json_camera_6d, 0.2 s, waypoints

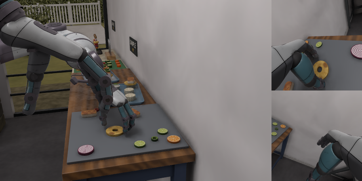R -133 25 502, 5 94 33, 99 -8 7, 119, tips 21 -14 152, 30 130 154, 6 130 155. L -79 130 1005, 3 94 33, -87 -14 48, 84, tips 21 -5 153, 34 -110 155, 9 -110 154. Camera 496, -3 -94 -33
{"right": {"position": [-0.133, 0.025, 0.502], "rotation": [-0.092, -0.326, 0.941, 0.995, -0.075, 0.071], "gripper": 0.119, "thumb": [0.021, -0.014, 0.152], "index": [0.030, 0.130, 0.154], "middle": [0.006, 0.130, 0.155]}, "left": {"position": [-0.079, 0.130, 1.005], "rotation": [-0.495, 0.304, -0.814, -0.868, -0.139, 0.476], "gripper": 0.084, "thumb": [0.021, -0.005, 0.153], "index": [0.034, -0.110, 0.155], "middle": [0.009, -0.110, 0.154]}}

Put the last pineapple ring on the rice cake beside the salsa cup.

{"right": {"position": [-0.133, 0.025, 0.502], "rotation": [-0.090, -0.324, 0.942, 0.995, -0.062, 0.074], "gripper": 0.119, "thumb": [0.021, -0.014, 0.152], "index": [0.030, 0.130, 0.154], "middle": [0.006, 0.130, 0.155]}, "left": {"position": [-0.078, 0.135, 1.007], "rotation": [-0.495, 0.304, -0.814, -0.868, -0.139, 0.476], "gripper": 0.085, "thumb": [0.021, -0.006, 0.153], "index": [0.034, -0.110, 0.155], "middle": [0.009, -0.110, 0.154]}}
